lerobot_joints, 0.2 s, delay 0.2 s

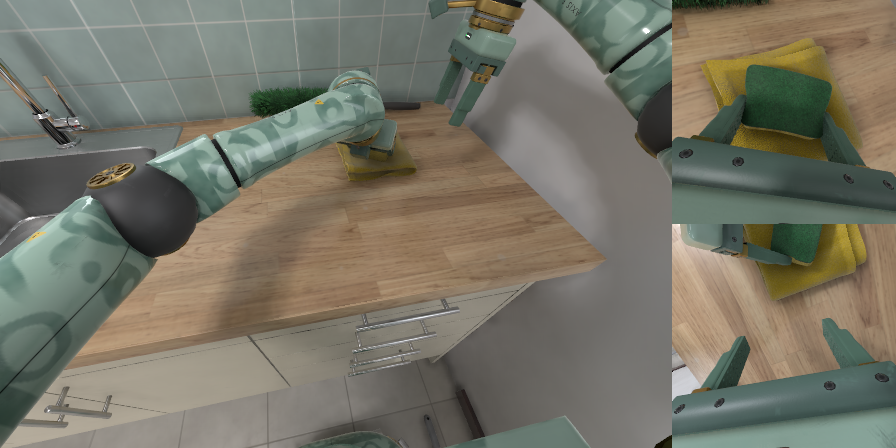R joints 109 39 -71 60 146 -139 -3, 617 -311 1050, 0 18 -98, 98 -17 -3, 85. L joints 96 -13 -81 53 69 -69 61, 666 -182 951, 60 -36 -71, -50 -86 0, 81. Torso joints 234. Camera 188 -15 1265, 64 -12 -76, -18 -98 0
{"right_j1.pos": 108.9, "right_j2.pos": 38.8, "right_j3.pos": -71.2, "right_j4.pos": 60.2, "right_j5.pos": 146.0, "right_j6.pos": -138.8, "right_j7.pos": -2.6, "right_grip.pos": 78, "left_j1.pos": 95.9, "left_j2.pos": -13.4, "left_j3.pos": -80.6, "left_j4.pos": 52.8, "left_j5.pos": 69.3, "left_j6.pos": -69.2, "left_j7.pos": 60.9, "left_grip.pos": 74, "t1.pos": 234.3}

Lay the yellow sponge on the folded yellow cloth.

{"right_j1.pos": 108.9, "right_j2.pos": 38.8, "right_j3.pos": -71.2, "right_j4.pos": 60.2, "right_j5.pos": 146.0, "right_j6.pos": -138.8, "right_j7.pos": -2.6, "right_grip.pos": 78, "left_j1.pos": 95.9, "left_j2.pos": -13.5, "left_j3.pos": -80.5, "left_j4.pos": 52.6, "left_j5.pos": 69.3, "left_j6.pos": -69.0, "left_j7.pos": 60.7, "left_grip.pos": 100, "t1.pos": 234.2}
